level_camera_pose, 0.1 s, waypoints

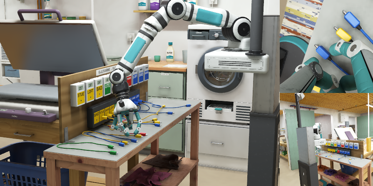R -41 521 1891, 22 91 -36, -49 42 77, 39, tips 0 28 101, 20 -6 147, 16 22 108, -16 22 108, -20 -6 146. Base. Camera 562, 0 18 98, 100 0 0
R490630723522591464451542577039t500500500i500500500m500500500r500500500l500500500 B500500500

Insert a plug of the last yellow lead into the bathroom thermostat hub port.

R491633723530591470436542564039r500500499
